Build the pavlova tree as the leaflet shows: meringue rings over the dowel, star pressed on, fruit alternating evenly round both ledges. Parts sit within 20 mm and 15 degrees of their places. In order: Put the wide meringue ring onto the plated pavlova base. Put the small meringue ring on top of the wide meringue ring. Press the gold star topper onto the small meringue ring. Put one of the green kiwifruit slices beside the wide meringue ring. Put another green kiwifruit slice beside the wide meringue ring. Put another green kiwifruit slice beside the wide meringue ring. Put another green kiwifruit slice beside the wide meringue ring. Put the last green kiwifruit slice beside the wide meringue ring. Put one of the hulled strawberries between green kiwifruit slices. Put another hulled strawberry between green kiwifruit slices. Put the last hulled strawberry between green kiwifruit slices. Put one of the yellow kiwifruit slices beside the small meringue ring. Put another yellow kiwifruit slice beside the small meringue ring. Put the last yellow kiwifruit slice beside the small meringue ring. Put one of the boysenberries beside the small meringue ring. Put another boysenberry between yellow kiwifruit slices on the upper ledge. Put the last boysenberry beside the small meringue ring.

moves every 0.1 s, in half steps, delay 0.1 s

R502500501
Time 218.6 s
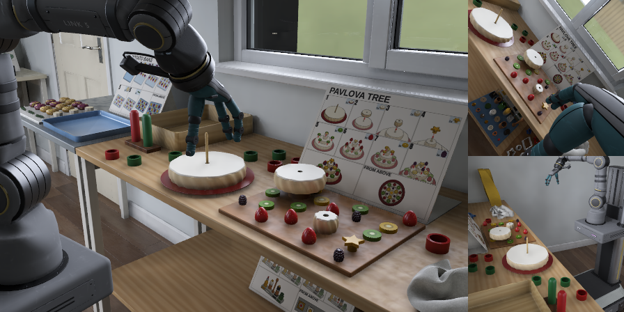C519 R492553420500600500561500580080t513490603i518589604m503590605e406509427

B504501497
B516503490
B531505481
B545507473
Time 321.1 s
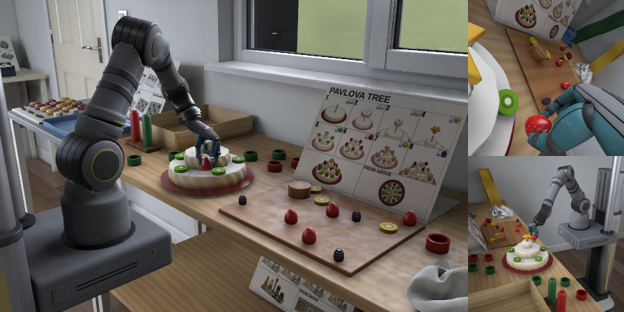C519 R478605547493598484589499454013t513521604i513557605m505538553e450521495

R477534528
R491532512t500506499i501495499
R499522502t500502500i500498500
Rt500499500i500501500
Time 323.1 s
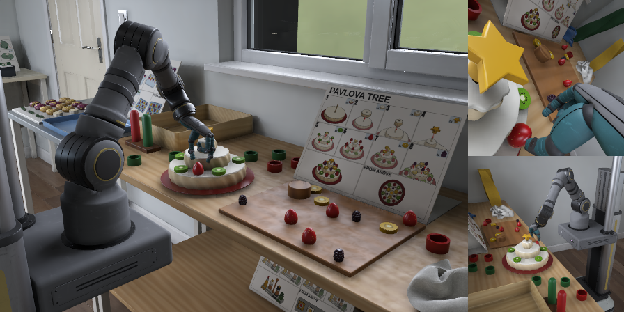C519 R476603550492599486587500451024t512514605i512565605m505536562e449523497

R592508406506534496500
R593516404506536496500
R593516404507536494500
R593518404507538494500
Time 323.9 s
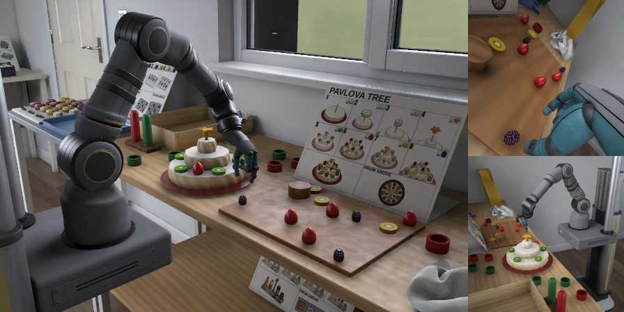C519 R507606519495600496560500420028t512512605i512567605m505537562e455518484

R588516411505530493500e537514480
R579514420502526494500
R564512436502518494500
R548510450501512496500
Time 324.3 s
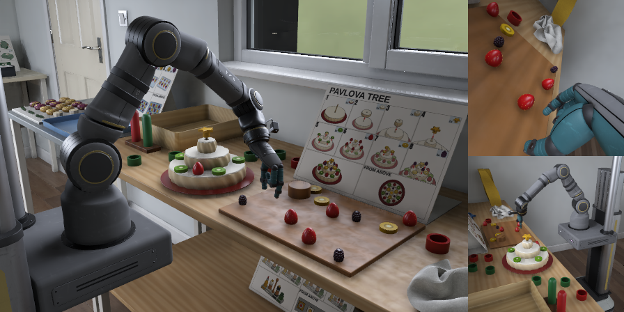C519 R522609504498600500544501410028t512512605i512567605m505537562e461520481

R528506470
R514502486
hold
hold
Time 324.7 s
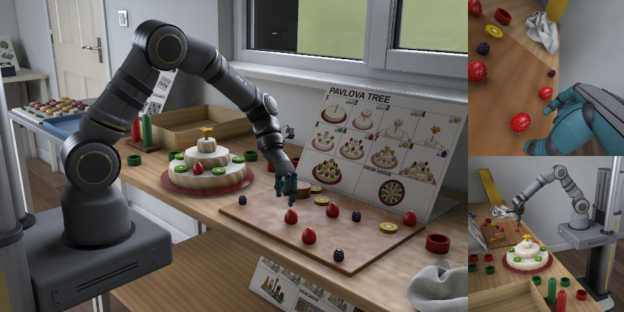C519 R528611498500600500539501408028t512512605i512567605m505537562e463521480

hold
R510512495498502499500
R520524492
R522540491
R520546492
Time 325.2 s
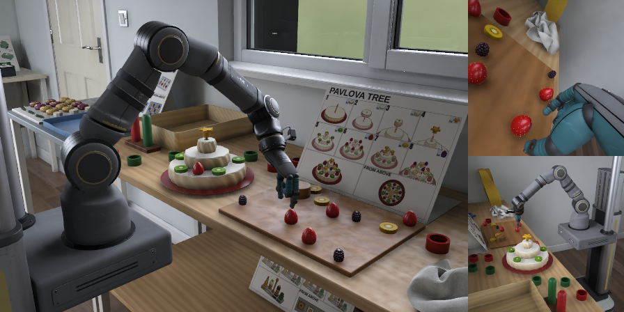C519 R530612497500600500538500408028t512512605i512567605m505537562e465523481

R510544495
R505536498
R502522501
R500512500
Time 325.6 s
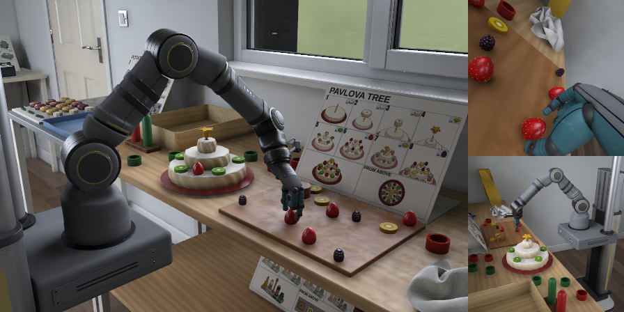C519 R532620496500600500538500408028t512512605i512567605m505537562e469526482

hold
Rt500504500i500497500
Rt500509500i500492500
Rt500513500i500488500
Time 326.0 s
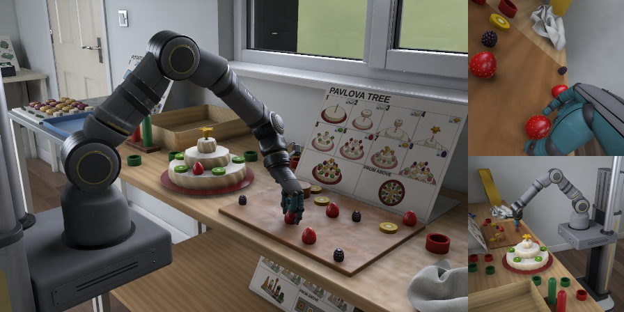C519 R532621496500600500538500408027t512512605i512567605m505537562e469527483

Rt500502500i500498500
Rt501506499i501494499m500500499
Rt501507498i501492498m500500497
Rt501509498i501491498
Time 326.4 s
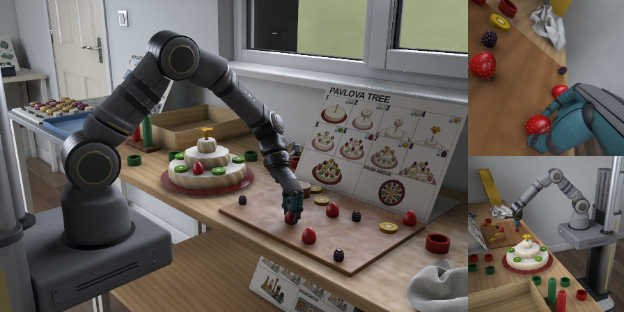C519 R532621496500600500538500408016t512519605i513560605m505537562e469527483

Rm500500497
Rm500500497
hold
Rm500500497
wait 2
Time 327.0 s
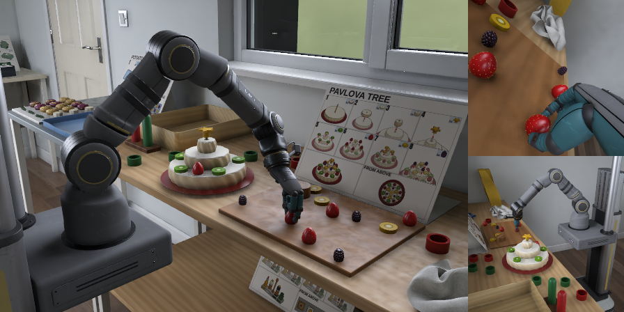C519 R532621496500600500538500408013t513522604i513558605m505537556e469527483

R500474500500498500500m500500498
R500446500500494500500
R499410504500488500500
R495388507500482500500m500501499
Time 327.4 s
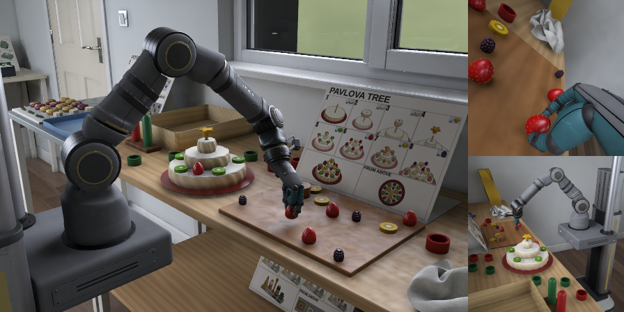C519 R532616496500600500540500408013t513522604i513558605m505537554e467525482

R491374514502476501500
R487368519500472500500
R480370531500468500500
R473376545500466500500
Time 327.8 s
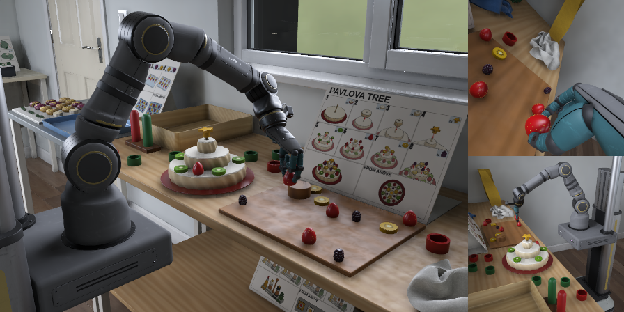C519 R530595499500600500553500415013t513522604i513558605m505538553e458517477

R459390564499464502500
R449408581499464502500
R439436597499462502500
R431460607500462500500
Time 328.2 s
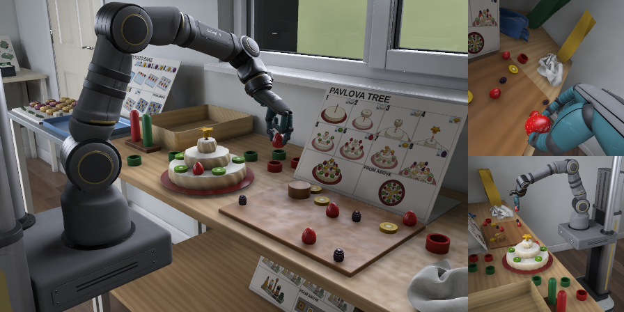C519 R523576510500600500570500428013t513522604i513558605m505538553e448513474

R429482612500460500500
R427492616500458500500
R427498616500458500500
R425500615500458500500e504506523
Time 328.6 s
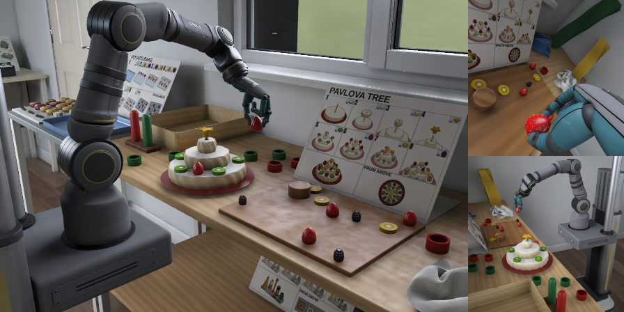C519 R511573529500600500585499447013t513522604i513558605m505538553e444512476

R425500615502458501500
R425500615501456503500
R425500615501456503500
R425500617500458500500
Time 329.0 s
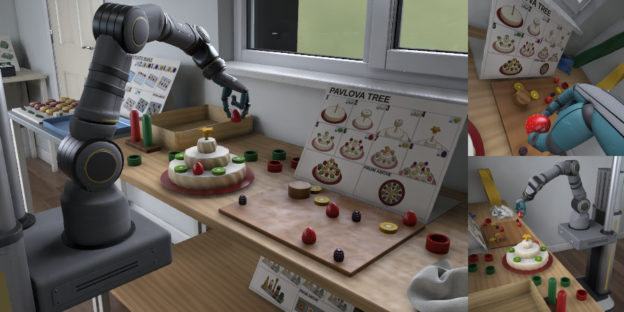C519 R498573549500600500595500470013t513522604i513558605m505538553e445513481

R425500615500458500500
R425502615502460501500
R427506616502460501500
R428514614502460501500
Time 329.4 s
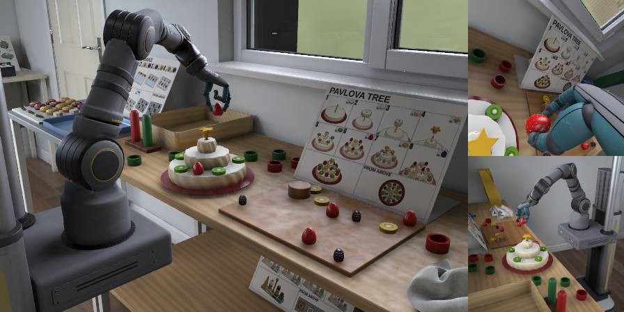C519 R485573569500600499600500494013t513522604i513558605m505538553e447517490

R432534609502462501500
R436556598502464501500e504548563
R446584582502466501500
R459604566502468501500
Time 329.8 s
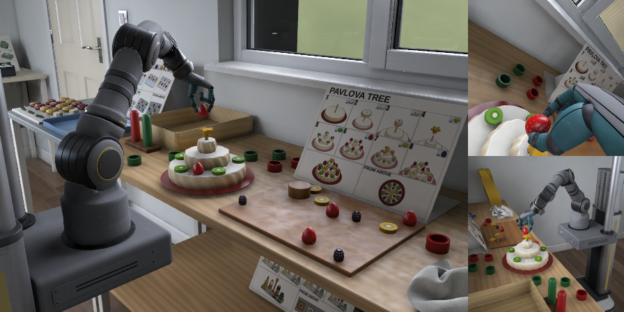C519 R473579588500600499599500517013t513522604i513558605m505538553e447525501

R473616545502470501500
R483616530502474501500
R493604514502480501500
R498590506502484501500
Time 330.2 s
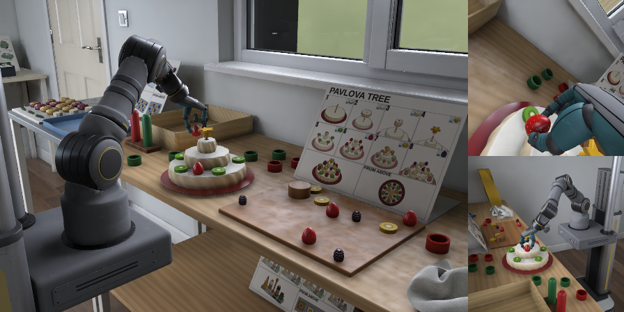C519 R468599596500600499594500533013t513522604i513558605m505538553e448532508

R500570500
R501552498t500505499i501494499
R501530498500498500500t500502500i500498500
Rt500499500i500501500
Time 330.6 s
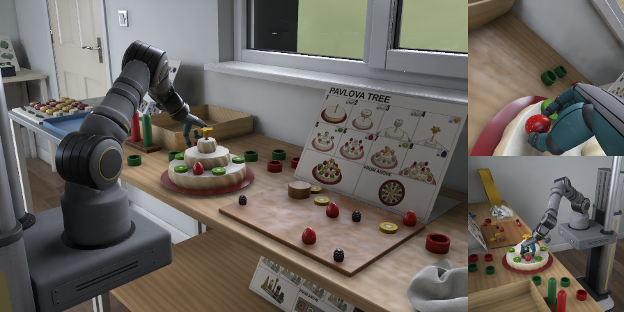C519 R467611597500600500592500538014t513521604i513558605m505538553e449535510

R503502499t500499500i500501500
Rt500498500i500502500
Rt500498500i500502500
Rt500496500i500504500
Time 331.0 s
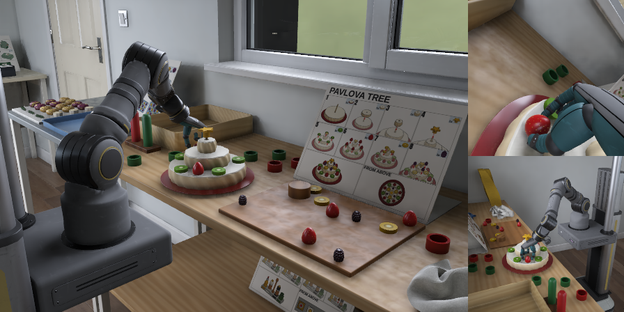C519 R467612597500600500592500539017t512519604i513560605m505538553e449535511

Rt500496500i500503500m500500501
Rt500496500m500499505
Ri500501500m500500505
Ri500501500m500500505
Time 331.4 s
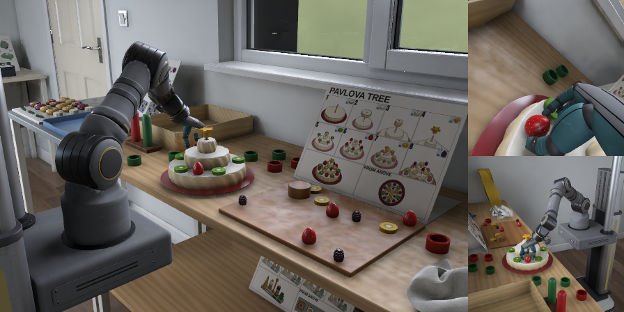C519 R467612597500600500592500539022t512515604i513563605m505537556e449535511

Rm500500505
hold
hold
R501474498m500500501e505494493
